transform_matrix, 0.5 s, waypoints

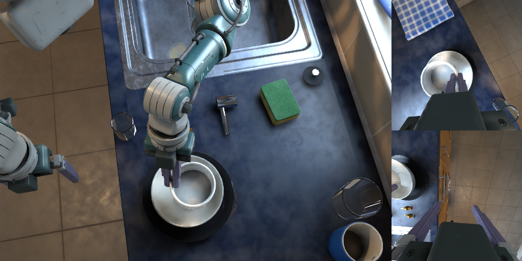R 394 -34 184, 0 0 -100, 0 -100 0, 80. L 416 183 113, 33 -7 -94, -34 -94 -5, 6. Camera 602 200 903, -34 6 -94, 18 98 0
right matrix: 1.000 0.000 0.000 0.394 0.000 -1.000 -0.001 -0.034 0.000 0.001 -1.000 0.184; gripper: 0.080
left matrix: 0.879 -0.341 0.334 0.416 -0.338 -0.938 -0.069 0.183 0.337 -0.052 -0.940 0.113; gripper: 0.006

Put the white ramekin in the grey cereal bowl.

right matrix: 1.000 0.000 0.000 0.394 0.000 -1.000 0.000 -0.034 0.000 0.000 -1.000 0.184
left matrix: 0.880 -0.341 0.331 0.418 -0.337 -0.939 -0.069 0.170 0.335 -0.051 -0.941 0.060; gripper: 0.017
